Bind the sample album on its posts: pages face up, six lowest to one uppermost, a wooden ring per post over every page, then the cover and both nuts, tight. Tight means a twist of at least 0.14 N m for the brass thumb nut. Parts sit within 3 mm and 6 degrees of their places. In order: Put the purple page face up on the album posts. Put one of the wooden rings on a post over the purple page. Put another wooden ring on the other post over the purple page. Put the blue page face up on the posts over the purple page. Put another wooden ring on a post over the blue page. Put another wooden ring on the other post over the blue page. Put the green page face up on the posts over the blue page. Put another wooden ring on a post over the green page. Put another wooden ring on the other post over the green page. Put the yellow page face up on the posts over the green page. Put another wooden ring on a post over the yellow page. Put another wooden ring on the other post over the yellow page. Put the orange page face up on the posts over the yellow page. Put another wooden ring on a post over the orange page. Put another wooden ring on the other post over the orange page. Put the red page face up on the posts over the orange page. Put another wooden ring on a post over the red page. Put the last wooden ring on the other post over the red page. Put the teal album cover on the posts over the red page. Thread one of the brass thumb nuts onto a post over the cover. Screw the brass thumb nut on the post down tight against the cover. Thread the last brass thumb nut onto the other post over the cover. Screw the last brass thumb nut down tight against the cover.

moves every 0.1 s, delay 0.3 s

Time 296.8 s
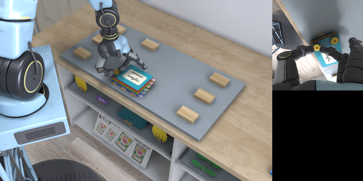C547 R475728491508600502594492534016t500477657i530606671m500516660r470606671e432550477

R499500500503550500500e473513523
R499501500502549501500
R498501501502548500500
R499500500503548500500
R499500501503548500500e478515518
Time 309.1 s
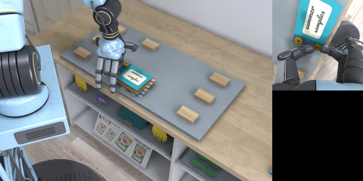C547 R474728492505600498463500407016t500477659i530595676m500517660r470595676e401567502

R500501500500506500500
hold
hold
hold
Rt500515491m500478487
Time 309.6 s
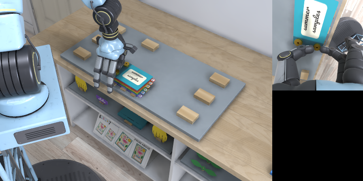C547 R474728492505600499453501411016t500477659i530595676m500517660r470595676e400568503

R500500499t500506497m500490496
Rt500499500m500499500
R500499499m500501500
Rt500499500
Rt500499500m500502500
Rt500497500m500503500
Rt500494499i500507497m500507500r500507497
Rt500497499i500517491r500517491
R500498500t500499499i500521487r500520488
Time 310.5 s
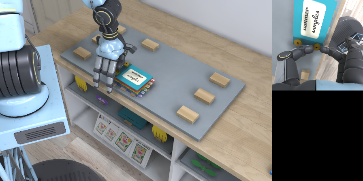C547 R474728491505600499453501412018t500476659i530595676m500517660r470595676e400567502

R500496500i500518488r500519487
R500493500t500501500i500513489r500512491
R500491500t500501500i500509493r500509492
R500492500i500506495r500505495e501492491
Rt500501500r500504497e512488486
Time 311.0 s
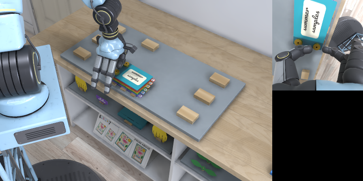C547 R474727491505600499452501412028t500472658i530615665m500524661r470615665e400567502

Re520485483
Re521485483
Re520486483
Re519488483
Re519489484
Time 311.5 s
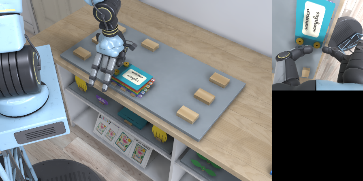C547 R474724491505600499452501412028t500473658i530625657m500524661r470625657e403562496

R500500499500500501500e518490485
Re517491486
Re516492487
Re515492487
Re515493488
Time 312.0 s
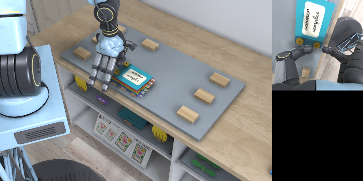C547 R474724491505600499452501412027t500474658i530625657m500524661r470624657e412555488

Re514494488
Re513494489
Re513495489
Re512495490
R500499500t500499500m500501499e510495490
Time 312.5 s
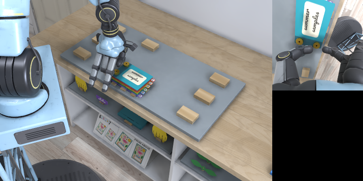C547 R474724491504600499452501412027t500474658i530625657m500524661r470624657e420552482

R500491500t500495500m500505499e499493488
R500481500t500492500m500508500e487490484
R499471500t500489502m500511502e477486478
R500465500t500488507m500511507e475483472
R500459500t500491508m500509509e477481463
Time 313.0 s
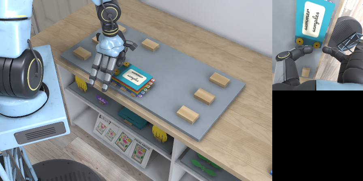C547 R474723491505600499452501412029t500473658i530625657m500525660r470624657e425549476

R500456500e480481457
R500456500m500502503e484483454
R500459500t500499502
R501464500t500499501
R501471500t500500499e496492467
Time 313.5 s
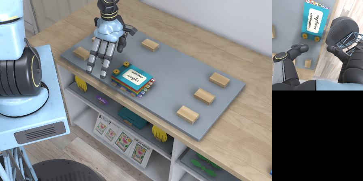C547 R474705491505600499452502412058t500459665i530625657m500540669r470624657e414540459

R500483501
R500493501t500500499
R500499500
hold
hold
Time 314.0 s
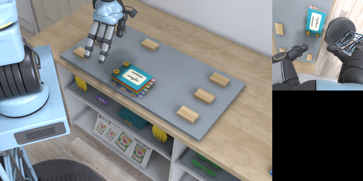C547 R474688491505600499452502412060t500458667i530625657m500540669r470624657e411534439

hold
hold
hold
hold
hold
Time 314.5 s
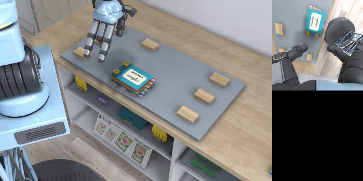C547 R474688491505600499452501412060t500457667i530625657m500540669r470624657e411534439

hold
hold
hold
hold
hold
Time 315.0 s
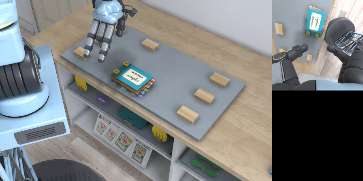C547 R474688491505600499452501412060t500457667i530625657m500540669r470624657e411534439

done
